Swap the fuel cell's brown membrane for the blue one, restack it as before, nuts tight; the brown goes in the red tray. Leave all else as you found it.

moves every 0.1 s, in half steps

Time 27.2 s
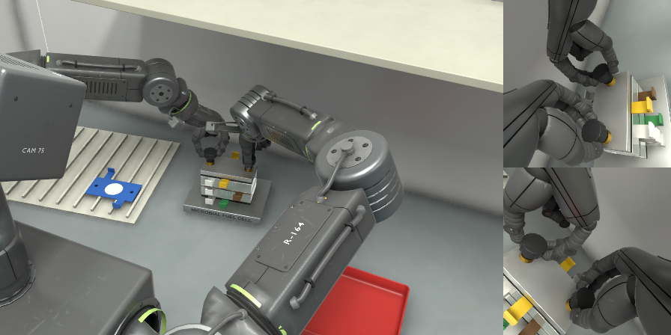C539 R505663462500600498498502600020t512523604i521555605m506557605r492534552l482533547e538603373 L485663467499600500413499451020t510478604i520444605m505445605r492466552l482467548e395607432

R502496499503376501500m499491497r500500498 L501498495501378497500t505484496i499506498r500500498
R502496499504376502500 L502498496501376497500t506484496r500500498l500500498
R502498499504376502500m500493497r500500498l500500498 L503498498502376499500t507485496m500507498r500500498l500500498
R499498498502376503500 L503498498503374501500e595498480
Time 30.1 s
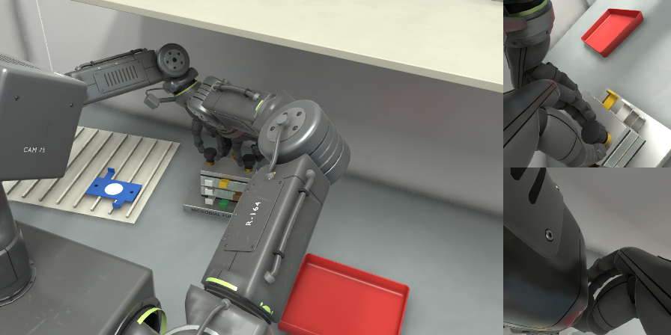C539 R506663462500600501581500558028t513519605i520560606m505559605r492533555l482532549e521598382 L485663467501600500411501545028t512481605i520441605m505440606r492465554l482467549e407622433

L498498497501502502500r500501501
Rl500500501
R501498497
hold
hold
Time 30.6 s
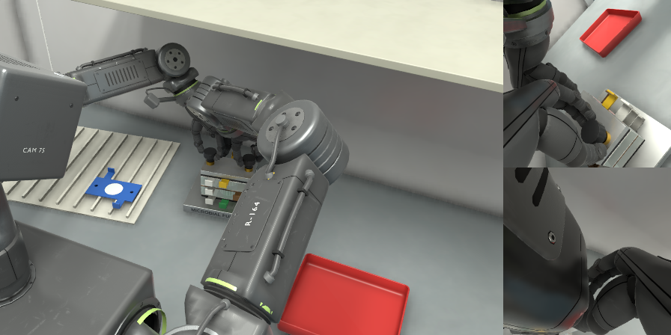C539 R506663462500600500581500558028t513519605i520560606m505559605r492533555l482533550e520598383 L485663467501600500411501545028t513481605i520441605m505440606r492466555l482467550e408622433

Rt500506500i500494500m500495500 Lt500495500i500504500m500506499
R501498497500492500500 L501498497500492500500
R501500497500460500500i500493500m500495500 L501498497500460500500t500495500i500504500m500506500e461484504
R499500498499422503500t500503499i500498499m500499499e570518469 L501498497501422502500t500498500i500499500m500501500
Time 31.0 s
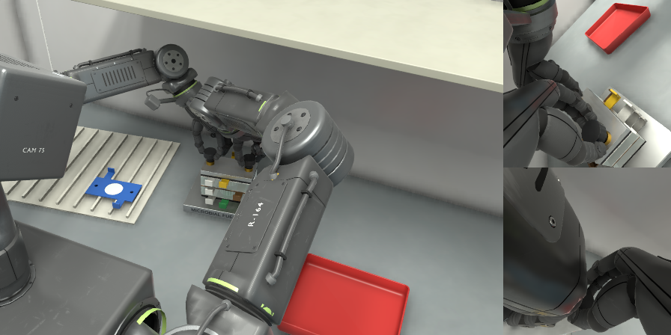C539 R506663462500600500574500567022t513521605i520555606m505556606r492533555l482533550e522598382 L485663467500600500406500534023t512479605i520443605m505444606r492466555l482467550e406621433

R498500497501394502500t500509498i499496499m500497499r500501499l500500499 L499500498501394502500t501492498i500502500m500503499r500500499
R498498497501382502500t500514496i499494498m500495498r500500498l500500498 L501500497502382499500t502487496i499505498m500505497r500500498l500500498
R501498497503378501500t500517495i499492497m500492497r500500497l501500498 L501498495501378497500t502484495i499508498m500507497r500500497
R501498497501376502500t500516495l501500498 L501498495500378496500t503485496l501500498e503402477
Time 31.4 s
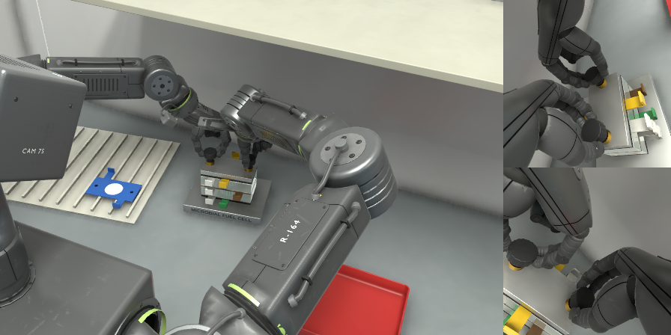C539 R505663462500600499516501599020t513523605i520555605m505557605r492533553l482533548e536602375 L485663467498600501406499467021t511478604i520444605m505445605r492466553l482467548e395611433

R501498497501376502500i499491497r500500498l501501498 L501496495500376496500t503484496r500500498l501499498
R501496497503376501500i499492498r500500498 L502496496501376497500t505484496r500500498
R502496499503376501500r500500498l500500498 L502496496502376499500m499507498r500500498l500500498
R500498500504376502500 L503496498502376499500
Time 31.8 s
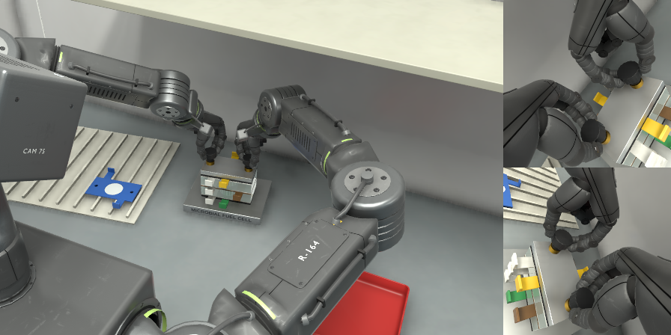C539 R506663462501600498447502585020t513522605i521555605m505556605r492533551l482533546e542614373 L485663467499600499450499414021t510477604i520444605m505444605r492466551l483467546e402596428

R499498498502376503500t502516495r500500498l500500498e445558553 L503496498503374501500t507485496r500500498l500500498e592504484
R499498498502380503500 L503496498503380501500
R497498499502414503500 L503498498503414501500
R496498498501452502500t499516496r500501498l500501499 Lm500506498r499499498l500499498
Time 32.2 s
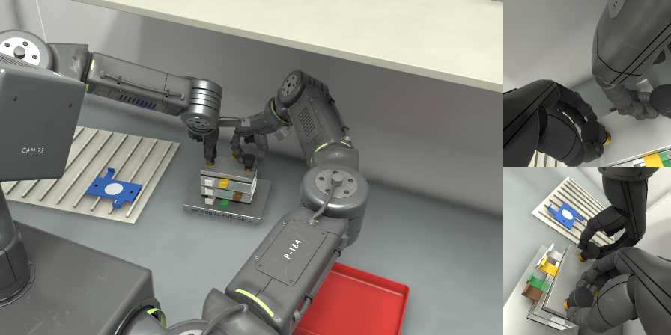C539 R506663462499600499408499540020t515522604i521555605m505555605r492533549l482533544e533622381 L485663467500600500508500400021t510478604i520444605m505445605r492466549l482466544e415597425

hold
L503498498500494500500
Lt507484495i499507498r500499499l500499499
hold
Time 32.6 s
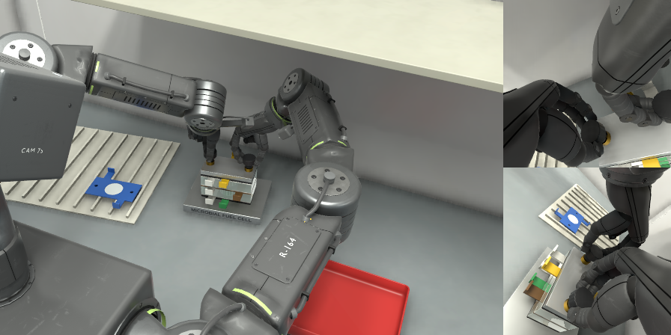C539 R506663462499600499407499536020t515522605i521555605m505555605r492534548l482534544e530623383 L485663467500600501512501401021t511478604i520444605m505445605r492465547l482465543e417597425

Rt499509498i499496499m500497499 Lt504492498i499503499m500503499
Rt501500500i500499500m500499500 Lt500500501i501500500m500501500r500501500l500501500
R499498498501522497500t500499500i500501500m500501500 L503498498500522500500t500501500i500499500m500499500
R501498497501560497500t500499500i500502500m500502500e558484460 L503498498498560501500t500501500i500498500m500498500
R500498496501594497500t500499500i500503500m500503500 L501498497498594501500t501501500i500497500m500497500
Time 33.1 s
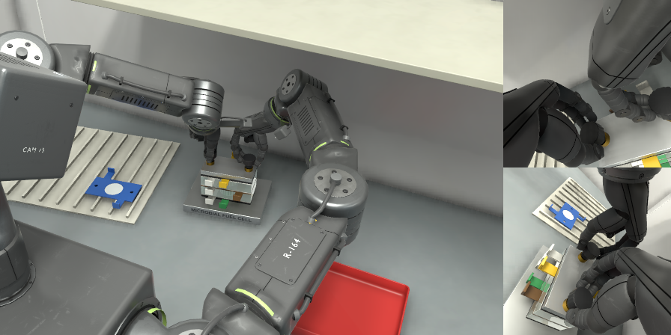C539 R506663463500600499412501547024t515520605i521556606m505556605r492534548l482534544e534622381 L486663467499600500500500400025t510481605i520443605m504444605r492466547l482466543e414597426

R499498494500614500500t500498500i500503500m500503500e562444443 L500498496500614500500t501501500i500498500e412514523
R497498495501620502500 L495498496499622498500
R495498496504622502500 L495498496499624498500
R495498496504622502500t499500500i499501500r500500502l500500501 L496496500501624497500m500499500r500500501l501500501
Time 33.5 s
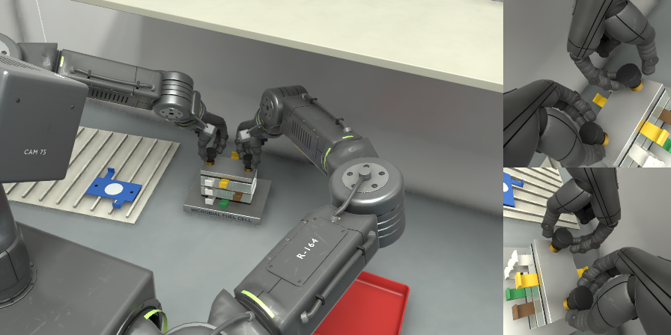C539 R506663462501600499461502592028t515518605i521559606m505559605r492534548l482534544e542610372 L486663466499600499437499422028t511482605i520441605m504442606r492466547l482466543e400600430

R496498498503622501500t498501499r500501504l500499505e453416511 L497496502501624497500
R499498498503624501500r500499504 L497496502501622497500t501500500r500500503
R502496499502626499500l500500503 L497498502500624496500m501499500r500501503l500501504
R502496499502626499500r500500502l500500501 L498500501498624497500t502500500r500500505l500501503
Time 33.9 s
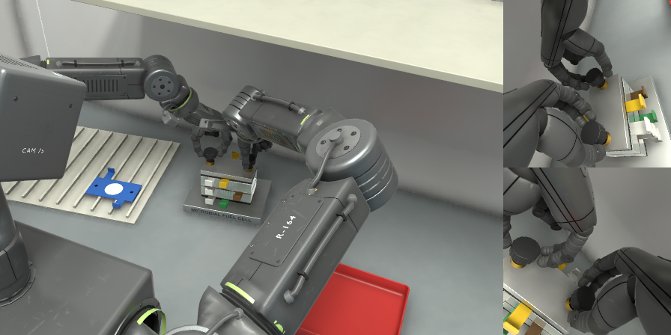C539 R505663462499600499530501595028t513519604i520560606m505559605r492534552l482533548e533598375 L485663467498600501402498482028t511482605i520441605m505441606r492466550l482466544e395613433

R502496499502626499500r500500502l500500501 L497500499498624497500
R499496498502604499500 L500500496500604496500i500499501l500500501
R498498497501566497500r500500502 L500500493500566496500r500500502l500500501
Rl501499501
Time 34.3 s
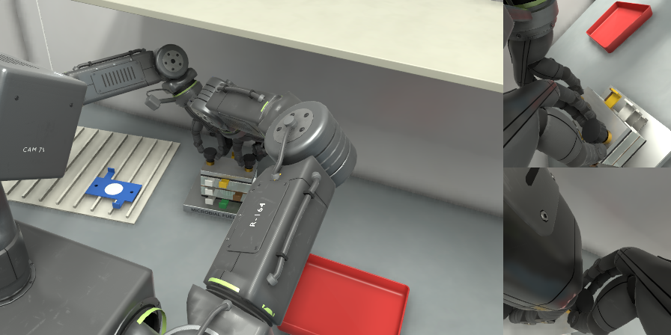C539 R506663462500600501579500561028t513519604i520560606m505559605r492534554l482533549e522598382 L485663467501600500409501541029t512481605i520440606m505440606r492466553l482467547e407622433

Lr500500502l500500501
Ll500500501
Ll500500501
Rt500502500i500496499m501498500 Lt500497500i500505500m500503500l501500502
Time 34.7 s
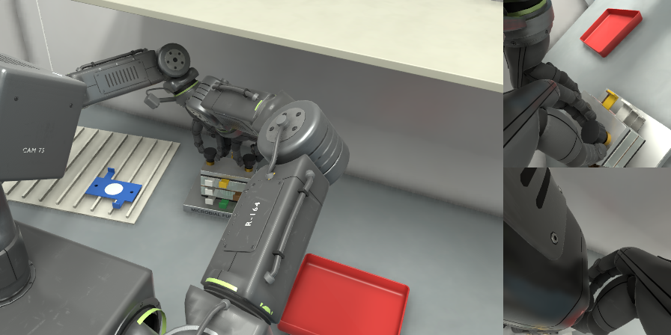C539 R506663462500600500581500558028t513519604i520560606m505559605r492534555l482532550e520598383 L485663467501600500411501545028t512481605i520440606m505440606r492466555l482467548e408623433

Rt500504500i500494499m501496500 Lt500494500i500507500m500506500
R501498497500492500500i500495500m500496500 L499498498500492500500i500507500e501492502
R501500497501460502500t500504500i500498500m500501500 L499498498501460502500t500499500i500502499m500506500e464482505
R501500497499422503500t500503500m500499500e567512468 L499498498501422502500t500496499i500505499m500502499
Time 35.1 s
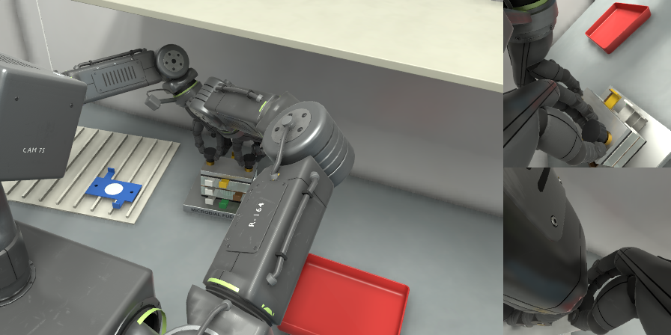C539 R506663462500600500574500567023t513521604i520556605m505558605r492534555l482532550e522598382 L485663467500600500406500534023t512480605i520444606m506445606r492466555l483467550e406621433

R500498496500394500500t500509498i499497499m500496499r500500499l500501499 L498498497500394500500t501490498i499508498m500504498r500500499l500500499
R500498496500382500500t500514496i499494498m500493497r500500497l500500498 L500498496501382497500t502484495i498511497m499507496r500500497l500500498
R501498497501376502500i499493498 L500498496501378497500t502483495m499508497
R501498497501376502500t499514496i499491498m500492497l501500498 L500498496501378497500l500500498
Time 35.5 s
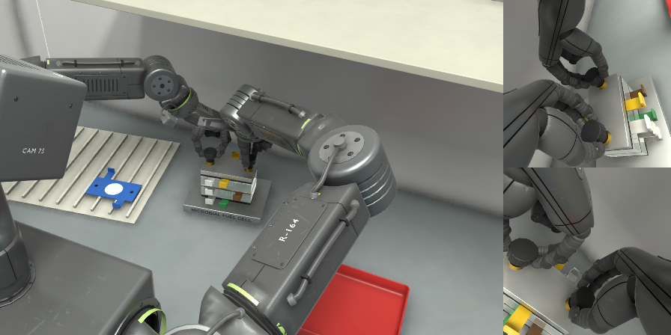C539 R505663462500600498516502599021t514523604i520556605m506557605r492534552l482533548e536602375 L485663467498600501405499467021t511479604i520445606m505445605r492466553l482467548e395612433

R501496497504376502500r500500498l501500498 L500498496501376497500t503483496r500500498l500500498e532408475
R500496500504376502500r500500498 L501498497501376497500t504484496r500500498
R502496499504376502500r500500498l500500498 L501498497501376497500r500500498l501500498
R500498500502376503500 L502498499502376499500
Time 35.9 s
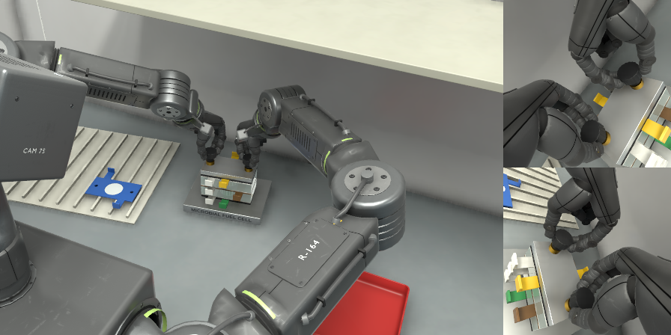C539 R506663462501600498447502585021t513522604i520555605m506556605r492534550l483533546e542614373 L485663467499600499450499414021t510478604i520445606m505445605r492466551l482467546e401598429

R500498500502376503500i499493498m499493498r500500498l500500498e445558553 L503498498502374499500t505484495r500500498l500499498
R499498498502380503500 L502496496503382501500
R497498499502414503500 L502496496503414501500
R496498498502452503500r499501499l500501499 Lt506483495m500506497r500499498l500499499
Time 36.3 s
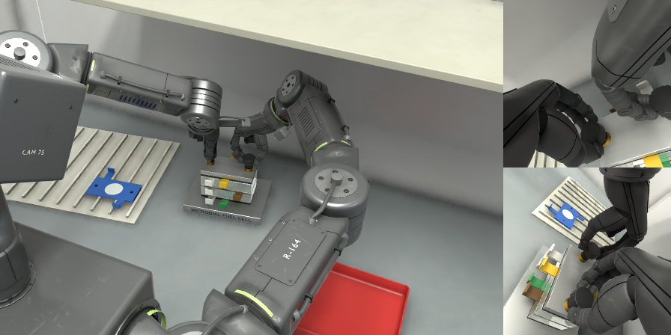C539 R506663462500600499408500540021t515522604i520555605m505556605r492534549l482533544e533622381 L485663467500600500508500400021t510479604i520446606m505446605r492466549l482466544e415597425

hold
hold
hold
Rt497515496r500501499l500501499 Lt507483496r499499499l500500499
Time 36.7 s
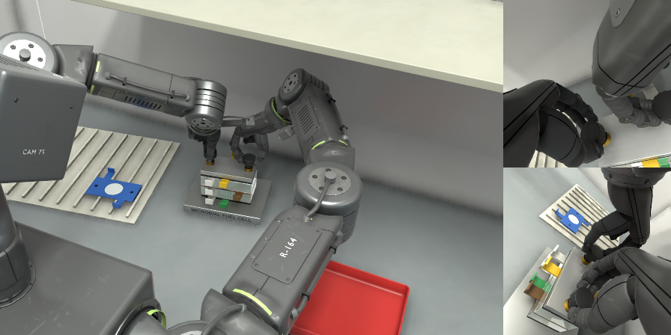C539 R506663462499600500406499535021t515522604i520555605m505556605r491534548l482534544e531622383 L485663467500600501512501401021t510479604i520445606m505445605r492466548l482465543e417597425

R499498498t498507498i500496499m500497499 Lt503492499i499505499m500503499r500499500
Rt501500500i500499500m500499500r500499500l500499500 Lt499500500i500501500m500501500r500501500l500500501
R499498498499524498500t501499500i500501500m500501500r500499501l500499501 L502498496498522501500t500501500i500499500m500499500r500501501l500500501
R499498498499560498500t500499500i500502500m500502500 L502498496498560501500t500501500i500498500m500498500e455498514
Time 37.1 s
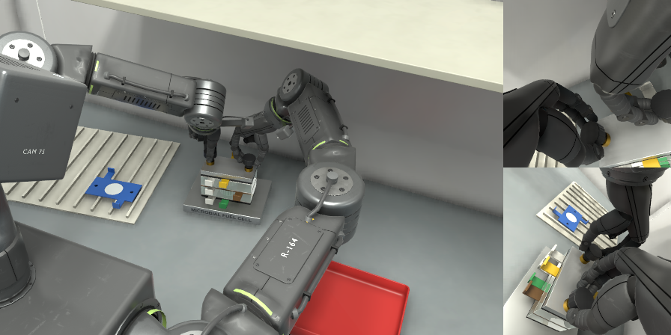C539 R506663462500600499409500542024t515520605i520556605m505557605r492534548l482533544e531622382 L486663467499600501506501400024t509481605i520444606m505444605r492466548l482465544e417597425

R501498497499596498500t500499500i500503500m500503500 L501498497498594501500t501502500i500498500m500498500
R500498496502614499500e562444443 L498498497499614498500t501502500i500497500m500497500
R497498495503620501500t500499500 L495498496499622498500t500502500
R495498496504622502500 L496498498501624497500t500501500i500497500r500500501l500500501
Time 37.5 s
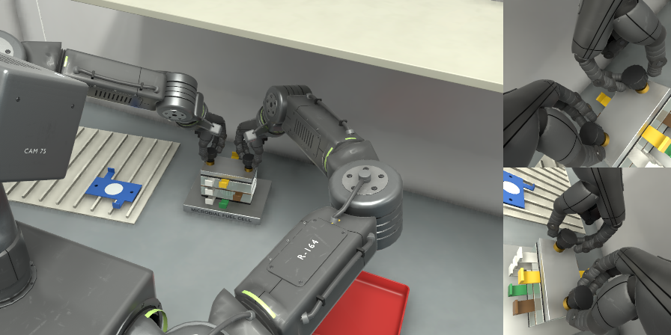C539 R506663462501600499453502588027t515519604i520559605m505559605r492534549l482534544e542614373 L486663467499600500445499417029t510483605i520442606m505441605r492466548l482465544e403598429

R495498496502622503500e474406494 L496498498501624497500t501499500r500501502l501501503
R496498498501622502500 L497498502501624497500t502498500r500500505l500501503
R499496498503624501500t499500500r500500502l501499502 L497498502501622497500i500500499m501500500r500500504l501502504
R502496499502626499500t498500500i500501500r500501504 L497498502500624496500r500500503
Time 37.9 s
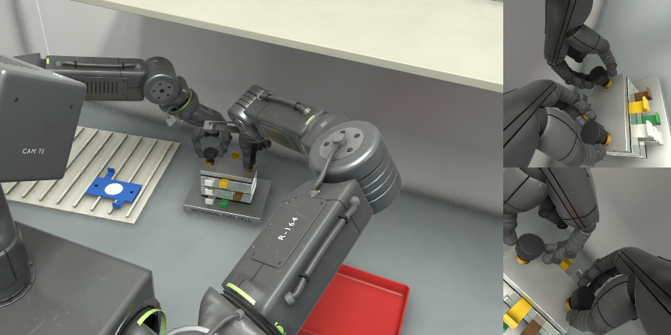C539 R505663462499600499521501598027t514519604i520559605m505559605r492534549l482533545e536599374 L485663467498600501404499473028t512481605i520440606m505441605r492466553l482467548e395610433

R502496499503626498500l501499502e425486546 L497500499498624497500r500500502l501501502e547580510
R502496499502626499500r500500503 L497500499498626497500r500500502l500500502
R499498498502604499500l500500501e421508548 L500498496500604496500
R498498497502566499500r500500502l500500501 L500498493500566496500
